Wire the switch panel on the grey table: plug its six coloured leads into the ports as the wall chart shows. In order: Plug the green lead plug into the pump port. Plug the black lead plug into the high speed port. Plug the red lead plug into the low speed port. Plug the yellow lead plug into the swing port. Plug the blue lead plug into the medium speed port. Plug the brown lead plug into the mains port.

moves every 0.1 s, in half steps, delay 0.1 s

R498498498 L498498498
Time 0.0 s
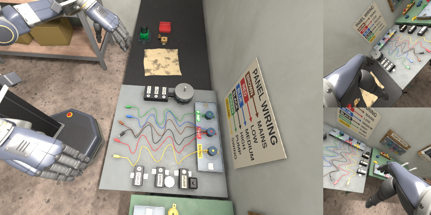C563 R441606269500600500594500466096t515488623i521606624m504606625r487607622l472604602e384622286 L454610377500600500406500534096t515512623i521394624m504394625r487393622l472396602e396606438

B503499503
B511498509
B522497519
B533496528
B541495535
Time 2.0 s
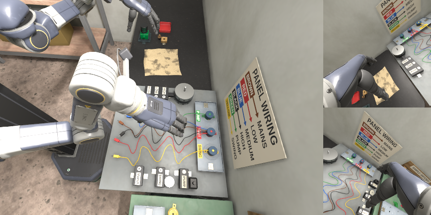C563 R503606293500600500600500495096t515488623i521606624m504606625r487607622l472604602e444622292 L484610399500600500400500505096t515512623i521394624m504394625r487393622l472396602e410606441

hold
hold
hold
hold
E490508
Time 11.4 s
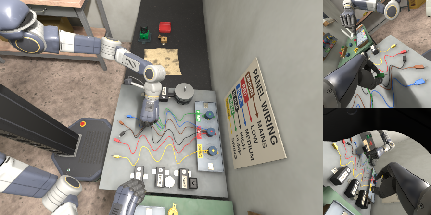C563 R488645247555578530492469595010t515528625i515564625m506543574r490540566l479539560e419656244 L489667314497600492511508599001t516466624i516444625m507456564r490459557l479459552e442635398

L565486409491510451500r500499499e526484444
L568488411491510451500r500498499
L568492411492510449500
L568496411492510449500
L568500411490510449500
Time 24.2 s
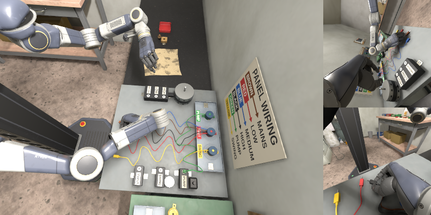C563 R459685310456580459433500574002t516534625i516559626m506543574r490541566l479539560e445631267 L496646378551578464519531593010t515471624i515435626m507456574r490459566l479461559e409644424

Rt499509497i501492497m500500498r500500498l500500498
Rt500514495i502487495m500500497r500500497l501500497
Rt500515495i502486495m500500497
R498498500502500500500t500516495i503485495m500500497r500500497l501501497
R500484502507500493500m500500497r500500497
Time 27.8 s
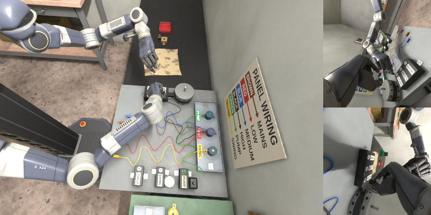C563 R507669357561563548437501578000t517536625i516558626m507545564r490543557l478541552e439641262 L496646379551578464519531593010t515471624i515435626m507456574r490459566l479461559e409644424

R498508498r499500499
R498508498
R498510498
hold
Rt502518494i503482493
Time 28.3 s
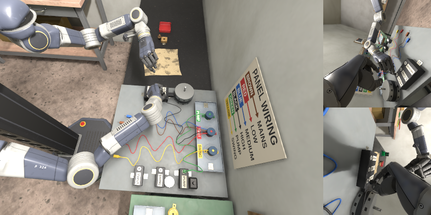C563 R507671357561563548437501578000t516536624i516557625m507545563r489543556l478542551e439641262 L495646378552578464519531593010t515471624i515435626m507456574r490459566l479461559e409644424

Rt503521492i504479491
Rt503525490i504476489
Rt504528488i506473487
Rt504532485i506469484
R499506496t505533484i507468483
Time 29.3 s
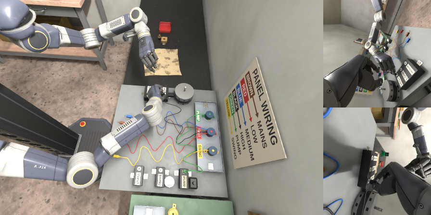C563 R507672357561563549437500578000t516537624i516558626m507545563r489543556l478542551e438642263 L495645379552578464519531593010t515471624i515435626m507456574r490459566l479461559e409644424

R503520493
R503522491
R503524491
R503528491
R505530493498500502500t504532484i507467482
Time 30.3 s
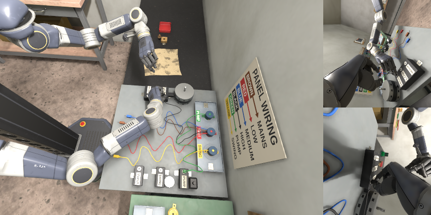C563 R508674357560562551436498577000t513539623i516560626m507545563r489543556l478542551e438643264 L495645379552577464519531593010t515471624i515435626m507456574r490459566l479461559e409644424

hold
R499512496494502501500t504523490i505473488
R494498501t501508497i501490497
R494496503494502499500t500499500i500501500e505492493
R492494501t499499500i499503500
R485486492t499498500i499504500
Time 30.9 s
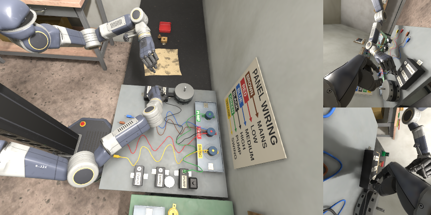C563 R508674357561563548437501578001t514537624i515560626m507545563r489543556l478542551e438642263 L496646378551578464519531593010t515471624i515435626m507456574r490459566l479461559e409644424

R475478482500500502500t499498499i499504500
R465474469499504508500t501494500i500504500m500500502r500499502l501498502
R459476458499510518500i500502499m500499507r500498506l500499503
R452478449496516529500m500499505r500499504l501498506
R447478443495522537500i500499500
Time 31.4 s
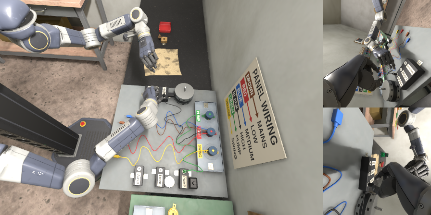C563 R501669351558568545440498580009t514530624i515566626m507544566r490541559l478540553e435644255 L495645378552578464519531593010t515471624i515435626m507456574r490459566l479461559e409644424

R444482440495524545500m500499504r500500502l500500503e485500452
R446486437495526549500i500499500l500500502e485498454
R446490437495528549500r500500502
R446496437493528550500m499500502r500500502
R446500437494528552500r500500502l501500501
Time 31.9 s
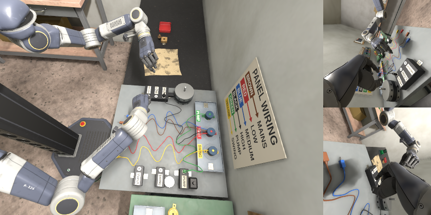C563 R485666334535589531465482592010t514529624i515565625m507542572r490541563l478539558e430646242 L495646378551578464519531593010t515471624i515435626m507456574r490459566l479461559e409644424

R446504435496528551500m500501502 L498498498
R448508435496528551500r500500501
R448512435494526552500m500501501r500499501e465512469
R450516437493526550500e463512471
R450520437493528550500e456516476
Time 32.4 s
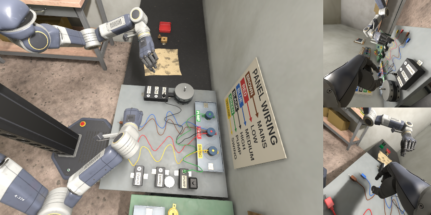C563 R470668317496598522500478598010t514529624i515565625m506543574r490541565l479539559e420650233 L495645378551578464519531593010t515471624i515435626m507456574r490459566l479461559e409644424

R453526440493528550500e455520481
R457532444495526549500e456520486
R465534455495524547500e464516491
R475532465494522541500
R484530476495518533500
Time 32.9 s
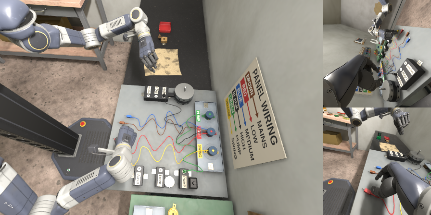C563 R457675301458588523532491594010t514529624i515565625m506543574r490540566l479539559e408655228 L495645378552578464519531593010t515471624i515435626m507456574r490459566l479461559e409644424

R492528487497512523500
R495516495498506512500
R498504498
hold
hold
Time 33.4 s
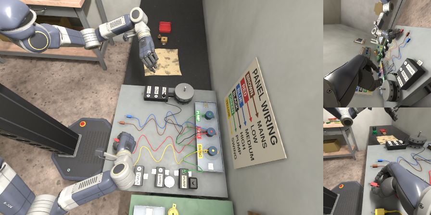C563 R454680298445579526543501590010t514529624i515565625m506543574r490540566l479539559e405657229 L495645378552578464519531593010t515471624i515435626m507456574r490459566l479461559e409644424

hold
hold
R500500500
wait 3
R500512500
R498524500502498498500
R498524500
R498514500500500500500
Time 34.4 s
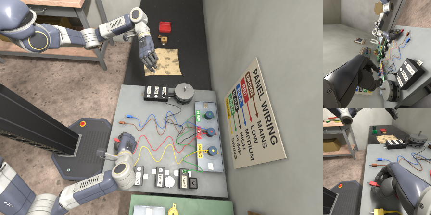C563 R454683298445580525542500591010t514529624i515565625m506543574r490540566l479539559e405657229 L495645378551578464519531593010t515471624i515435626m507456574r490459566l479461559e409644424

R498506500
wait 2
Rt500503500i500496500
Rt499504500i500495500
Ri500495500
Rt499504500i500495500
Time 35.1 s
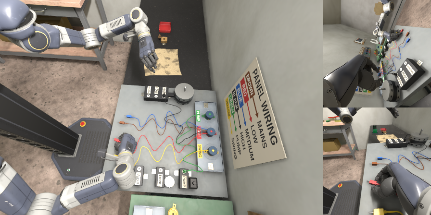C563 R455685299445580525542500591007t516530624i515562626m506543574r490540566l479539559e405658230 L495645378552578464519531593010t515471624i515435626m507456574r490459566l479461559e409644424

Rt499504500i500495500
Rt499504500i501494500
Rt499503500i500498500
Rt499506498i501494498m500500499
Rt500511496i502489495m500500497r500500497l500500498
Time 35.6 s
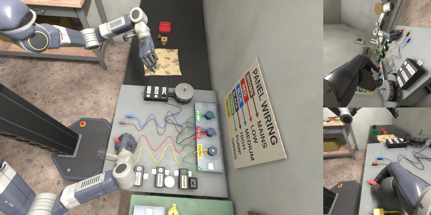C563 R455685299445580526542500591003t516533625i516558626m506544574r490540566l479539559e405658230 L495645378552578464519531593010t515471624i515435626m507456574r490459566l479461559e409644424

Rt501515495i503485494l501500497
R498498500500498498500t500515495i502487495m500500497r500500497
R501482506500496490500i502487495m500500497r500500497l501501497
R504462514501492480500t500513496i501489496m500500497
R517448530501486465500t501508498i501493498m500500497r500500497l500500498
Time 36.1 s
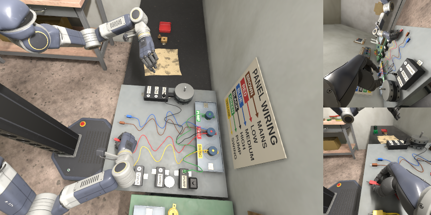C563 R455682299449582524540498592001t515534624i516556625m506544570r490540561l479540555e405658230 L496646378551578464519531593010t515471624i515435626m507456574r490459566l479461559e409644424

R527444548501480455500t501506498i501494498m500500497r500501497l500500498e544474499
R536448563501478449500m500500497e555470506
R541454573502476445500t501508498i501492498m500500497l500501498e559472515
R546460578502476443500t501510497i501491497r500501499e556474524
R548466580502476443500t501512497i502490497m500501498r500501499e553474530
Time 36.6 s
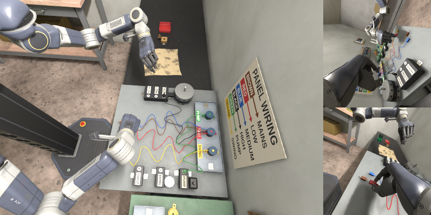C563 R466669315485597518516484597002t515534624i516557626m506544565r490541558l478540552e417651231 L496646378551578464519531593010t515471624i515435626m507456574r490459566l479461559e409645424

R548474580504476443500t501513496i502488495m500501498r500501499l500501499e548478535
R548480580504476443500t501514496i502487495r500501499
R550484579502476443500t502514495i502486494r500501499
R550488579501476441500
R550496579501476441500
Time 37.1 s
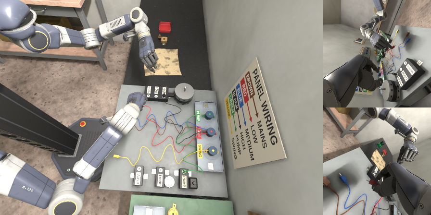C563 R482663338532592521484483597001t516534624i516556625m506545563r490542557l478542551e430645241 L495646378551578464519531593010t515471624i515435626m507456574r490459566l479461559e409644424

R550504577502476443500
R544512566502478447500e514496536
R536518551503480451500e506502527
R525524533502484461500
R513528518502490471500
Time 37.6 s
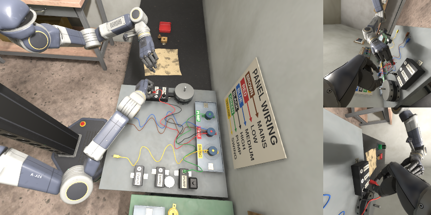C563 R495664357566567533458496591001t516534624i516556625m506545563r490543556l478542551e435643251 L495646379552578464519531593010t515471624i515435626m507456574r490459566l479461559e409644424

R505518507502494484500t501512496i502489496
Rt501508498i501493498
Rt501506498i501494498
Rm500500501r500500501l501500501
hold
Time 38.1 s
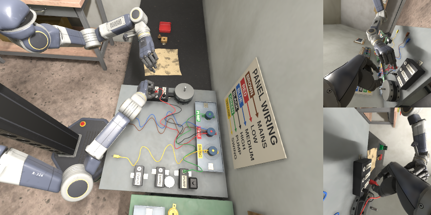C563 R497667358571560536455500589002t516534624i516557625m506545563r490543556l478542551e434646253 L495645378552578464519531593010t515471624i515435626m507456574r490459566l479461559e409644424

Rm500499502
hold
R495498497
hold
hold
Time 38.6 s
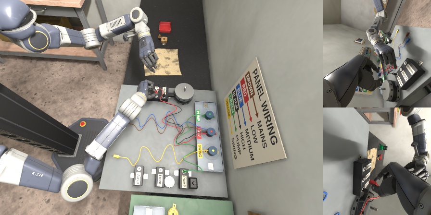C563 R496667358571560536455500589002t516534624i516557625m506544565r490543557l479542552e434646253 L495646378551578464519531593010t515471624i515435626m507456574r490459566l479461559e409644424

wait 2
R498500498503500491500
R496500499508500483500
R495500497511500478500
R495502497511500478500
R496502499509500478500
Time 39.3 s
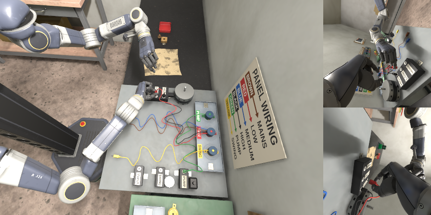C563 R496667358578549539455500589002t516534624i516557625m506544565r490543558l479542552e430650251 L495646378551578464519531593010t515471624i515435626m507456574r490459566l479461559e409644424

R496504499509500478500
R496506499511500478500
R496508499509500478500
R496506499506500487500
hold
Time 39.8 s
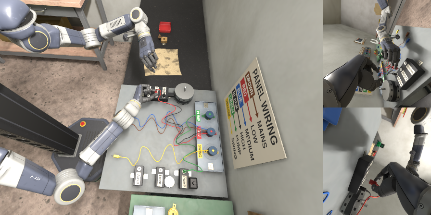C563 R496668358586530543455502589002t516534624i516557625m506544565r490543558l479542552e423655250 L495646378551578464519531593010t515471624i515435626m507456574r490459566l479461559e409644424

hold
hold
R498500498t501511497i501490496
R498504498502500500500t502515496i503485495m500500499
R498506498t502516495m500501499r500500499l500500499
R498504498m500501498
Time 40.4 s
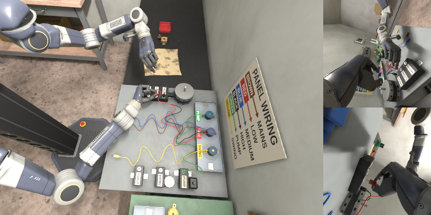C563 R496669358586529543455501589001t516534624i516556625m507544565r490543558l479542552e422656250 L495646378551578464519531593010t515471624i515435626m507456574r490459566l479461559e409644424

R498504498i501484494
R498508498r499501499
R498508498
R498506500
R498506498
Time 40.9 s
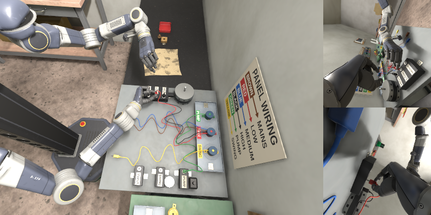C563 R496671358586528543455500589001t516535624i516556626m507545563r490543556l478542551e421657250 L495646378552578464519531593010t515471624i515435626m507456574r490459566l479461559e409644424

R498504498t503518494i504481492
Rt503521492i504478490
Rt504524490i504475487
Rt503526488i501471484
Rt505529487i505470484
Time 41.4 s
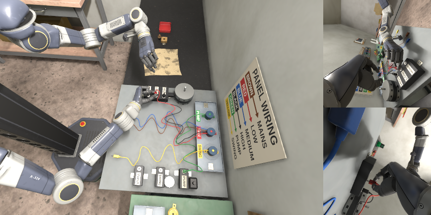C563 R496672359586528543455500589000t516535624i518556626m507545563r489543556l478542551e421657250 L495645379552578464519531593010t515471624i515435626m507456574r490459566l479461559e409644424

Rt506531485i506469483
hold
hold
R499504496e504496497
R501508494
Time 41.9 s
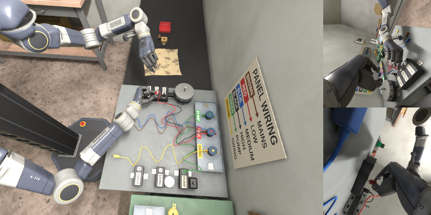C563 R496672358586528543455500589000t516536624i516556625m507545563r489543556l478542551e421657250 L495645378552578464519531593010t515471624i515435626m507456574r490459566l479461559e409644424

R503512493
R503516493
R501518494
R501516494
R503520493
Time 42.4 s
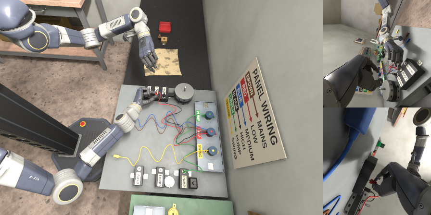C563 R496673358586527543455500589000t516536624i516557625m507545563r489543556l478542551e420657250 L495645378552578464519531593010t515471624i515435626m507456574r490459566l479461559e409644424

R503522493498500502500
R503524493t503530485i507467482
R505528493
R505530491
R507532491499502504500
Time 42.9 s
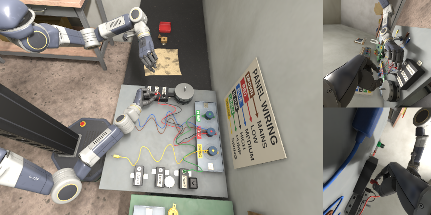C563 R496674357586527544454499589000t514537623i516558626m507545563r489543556l478542551e419658251 L495645378552578464519531593010t515471624i515435626m507456574r490459566l479461559e409644424

R509532491
R509534491
R509532491
hold
hold
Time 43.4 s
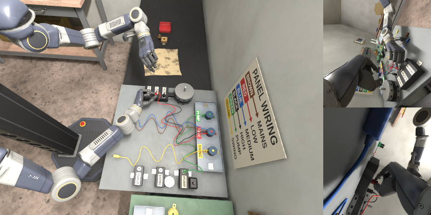C563 R496675357585527545454498589000t512540622i515560626m507545563r489543556l478542551e418660252 L495645379552577464519531593010t515471624i515435626m507456574r490459566l479461559e409644424

hold
R505524491t506525489i507465483
R501512496494502501500t503512496i503482494
R496498503t500499500i500499500e522482487
R497494505t500499500i500501500e523482489
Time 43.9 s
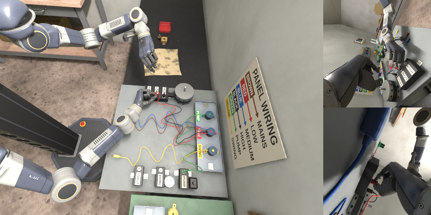C563 R496675357586527544455499589000t513539623i515560626m507545563r489543556l478542551e418659251 L495645378552578464519531593010t515471624i515435626m507456574r490459566l479461559e409644424

R494492501496500501500t499498499i500503499e513488494
R483484484t499498499i499504499e495496482
R472472462t500494500i499505499m500499503r500499502l500499501 L493498495
R471462429501502504500t502494502i500503500m500498504r500499503l501497503 L488498474503500506500
R476456405501504510500t502495502i500501500m500499507r500498506l501498505 L480500448506500513500
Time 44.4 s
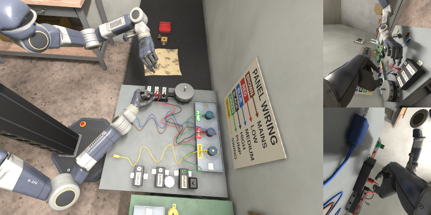C563 R492671352586529543455500589007t512533622i515566626m507544565r490542557l478541552e418657246 L495646378551578464518531593010t515471624i515435626m507456574r490459566l479461559e409645424

R480454392502506516500t502497501i500499500m500500506r500499504l500499503 L472502419509502523500
R485452387503506520500r500500504l500500502e455496440 L465506400512502528500e530486496
R490454382503508522500m500499503r500500502l500500502e461486441 L459508391513504532500e542480494
R492458380504508526500i500499500m500500502r500500502e463484445 L459512387513504534500e552478484
R494460380504508528500m500500502r500500502l501500502e468480450 L458518383513502534500e559478475
